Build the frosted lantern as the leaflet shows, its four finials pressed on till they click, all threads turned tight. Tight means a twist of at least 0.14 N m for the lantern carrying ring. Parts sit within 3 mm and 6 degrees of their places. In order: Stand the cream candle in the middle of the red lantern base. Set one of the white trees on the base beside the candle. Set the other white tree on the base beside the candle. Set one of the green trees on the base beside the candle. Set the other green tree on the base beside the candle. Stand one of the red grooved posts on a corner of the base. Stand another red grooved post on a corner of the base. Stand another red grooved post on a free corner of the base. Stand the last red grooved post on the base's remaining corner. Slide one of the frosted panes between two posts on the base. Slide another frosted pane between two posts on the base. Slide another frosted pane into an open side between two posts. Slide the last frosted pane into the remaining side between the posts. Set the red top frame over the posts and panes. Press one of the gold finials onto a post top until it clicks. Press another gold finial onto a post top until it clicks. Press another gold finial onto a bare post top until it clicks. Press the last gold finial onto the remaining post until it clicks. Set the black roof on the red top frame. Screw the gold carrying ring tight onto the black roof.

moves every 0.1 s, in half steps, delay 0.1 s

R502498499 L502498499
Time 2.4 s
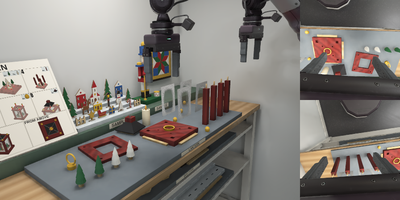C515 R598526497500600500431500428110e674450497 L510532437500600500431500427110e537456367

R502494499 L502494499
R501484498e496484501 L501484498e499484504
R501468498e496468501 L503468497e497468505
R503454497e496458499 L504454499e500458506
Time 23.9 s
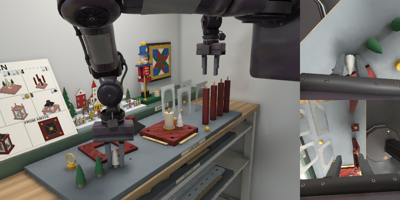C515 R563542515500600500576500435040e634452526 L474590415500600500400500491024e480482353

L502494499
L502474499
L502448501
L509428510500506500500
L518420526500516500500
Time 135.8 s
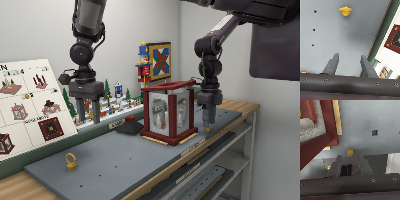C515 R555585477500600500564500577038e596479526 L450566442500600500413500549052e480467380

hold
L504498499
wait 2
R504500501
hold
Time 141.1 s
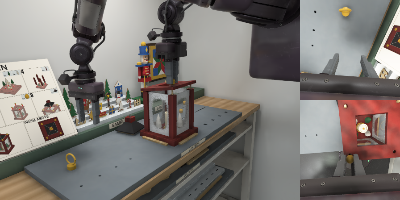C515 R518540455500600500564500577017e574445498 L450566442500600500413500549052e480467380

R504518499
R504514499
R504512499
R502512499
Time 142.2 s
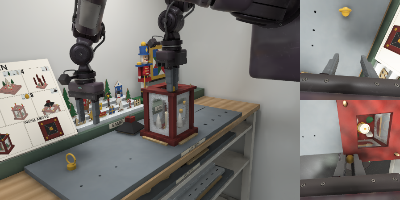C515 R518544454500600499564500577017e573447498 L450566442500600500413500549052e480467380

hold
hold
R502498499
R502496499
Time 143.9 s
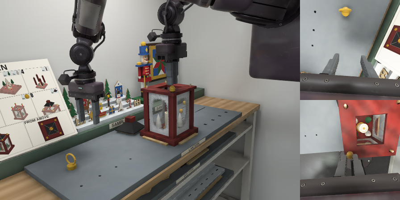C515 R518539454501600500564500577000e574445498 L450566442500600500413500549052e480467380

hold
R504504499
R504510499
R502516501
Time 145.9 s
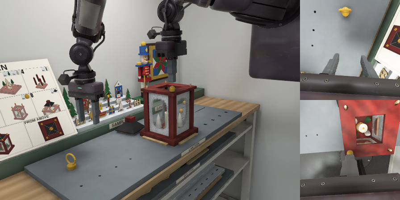C515 R518535455500600500567500574000e577442499 L450566442500600500413500549052e480467380

R513484563500550500500e528500531
R513500576500562500500e532496528
R514508579500566500500e532500530
R514508579500566500500e529512533
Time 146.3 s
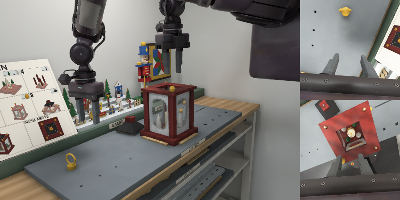C515 R520532470500600499591500542038e585442506 L450566442500600500413500549052e480467380

R514508579500566500500e528520535
R515510581502566499500e525522534
R515518581502566499500e521532535
R514528579500566500500
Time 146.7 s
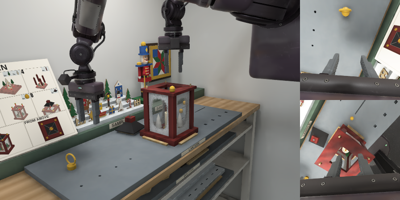C515 R523534488500600500600500492038e591447514 L450566442500600500413500549052e480467380

R514546579500566500500
R514564573500562500500
R511584557500550500500
R509600541502534499500
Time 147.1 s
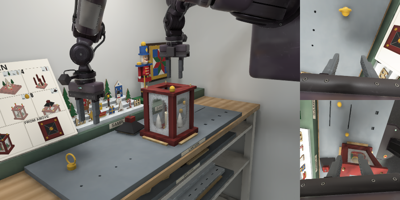C515 R525546504500600499584499446038e595457521 L450566442500600500413500549052e480467380

R505608524502518501500
R502608508501508502500e476558503
R502600501e474550497
R504588499
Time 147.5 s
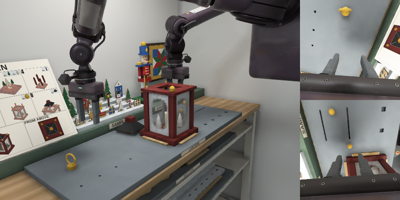C515 R526570509500600499576499436038e591469522 L450566442500600500413500549052e480467380

R504568499
R502546499
R501522498
hold
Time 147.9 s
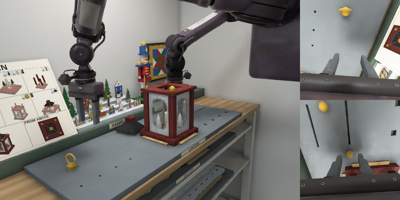C515 R526584509500600499577500436038e588476522 L450566442500600500413500549052e480467379

R502498499
hold
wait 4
R501498498
hold
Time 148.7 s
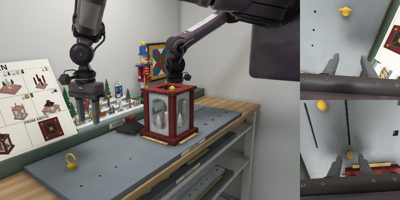C515 R525584509500600499577500436038e588476522 L450566442500600500413500549052e480467380

R502500499
hold
R502506499
R501520498
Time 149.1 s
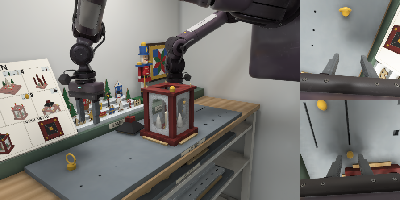C515 R525585509500600499577500436038e588476522 L450566442500600500413500549052e480467380

R501528498
R502526499
R502518501500500500462
R504508499
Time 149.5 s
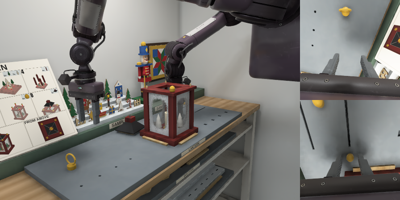C515 R525590509500600499577500436038e587480521 L450566442500600500413500549052e480467380

hold
hold
hold
hold
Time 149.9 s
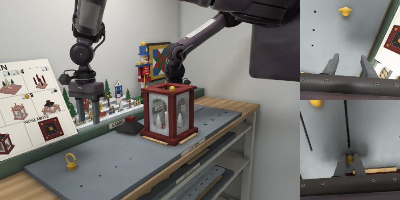C515 R525591508500600499577500436017e587480521 L450566442500600500413500549052e480467380

R502486499
R502462499
R502436499e509460503
R502412501e511448501
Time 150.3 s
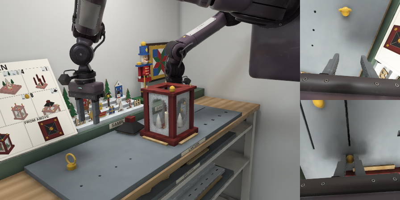C515 R525585508500600499577500436017e589475522 L450566442500600500413500549052e480467380

R502394499e517444501
R501386498e518444499
R500382494e512442492
R493382485e504446486
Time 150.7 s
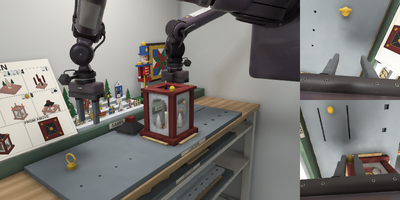C515 R525562508499600500577500436017e594462522 L450566442500600500413500549052e480467380

R481390472e489436470
R468400458e470426451
R452414439e454434439
R441438424e441462437
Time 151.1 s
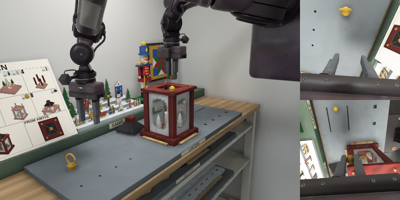C515 R519538501500600500577500436017e589447513 L450566442500600500413500549052e480467380

R434456416e431480433
R431470412e432482422
R434486416e435494424
R444504427e441514437
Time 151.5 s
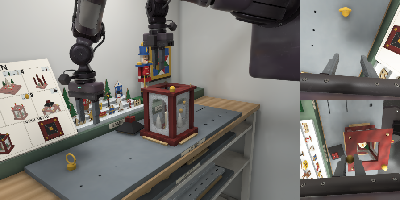C515 R504530482500600500577500436017e575443497 L450566442500600500413500549052e480467380

R461520449e456524459
R482534474499500502500e472526484
R498532492
hold
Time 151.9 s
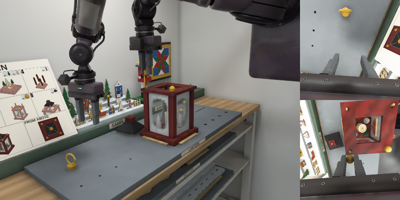C515 R496535473500600499577500436017e569447492 L450566442500600500413500549052e480467380

R504502501
hold
hold
hold
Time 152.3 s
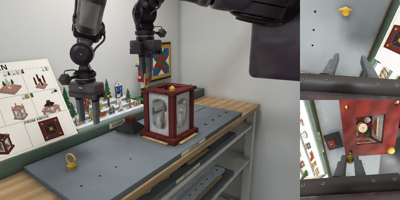C515 R497536473499600499577500436017e569447492 L450566442500600500413500549052e480467380

hold
hold
hold
R504498501
hold
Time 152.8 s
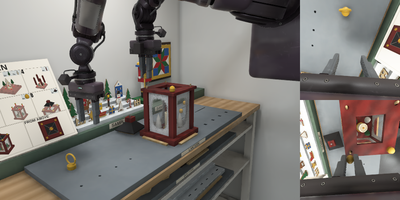C515 R497536473499600499577500436017e569447492 L450566442500600500413500549052e480467380

hold
R504512501
R506522500
R506526498
R504522499
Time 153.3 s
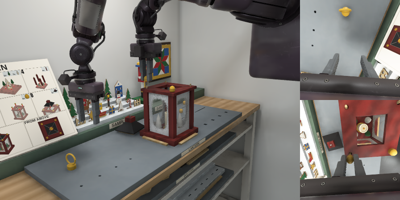C515 R497540473499600499577500436017e568449493 L450566442500600500413500549052e480467380

R504518501
R504514501
R504512499
R502512499
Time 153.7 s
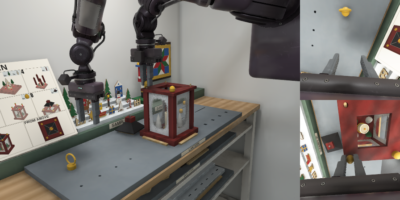C515 R497544473499600499577500436017e567451494 L450566442500600500413500549052e480467380

R502508501
R504502501
hold
hold
R504500501500500500521
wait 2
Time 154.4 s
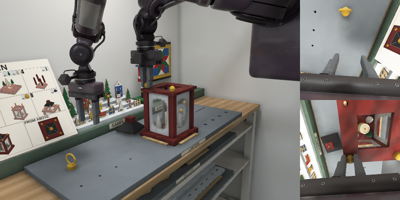C515 R497545473499600499577500436017e567452494 L450566442500600500413500549052e480467380

hold
hold
hold
R504496499
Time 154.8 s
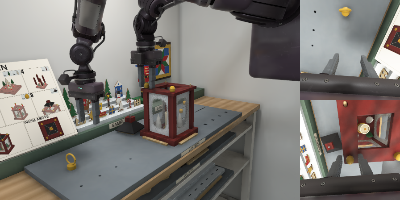C515 R497545473499600499577500436038e567452494 L450566442500600500413500549052e480467380

R504486499
R502476499
R502474499
R504478499502500499500
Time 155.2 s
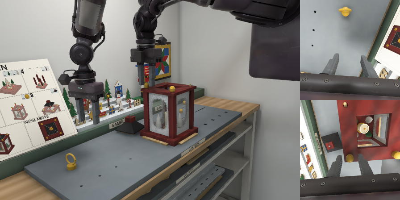C515 R497542473499600499577500436038e568450493 L450566442500600500413500549052e480467380

R504486499
R502494499500500500500
hold
R504500501500500500462
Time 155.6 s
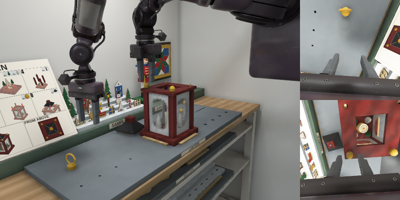C515 R497539473500600500577500436038e568449492 L450566442500600500413500549052e480467380

hold
hold
hold
hold
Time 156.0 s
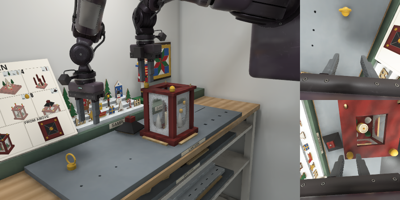C515 R497540473500600500577500436007e568449492 L450566442500600500413500549052e480467380

hold
hold
R504504501
R504512501
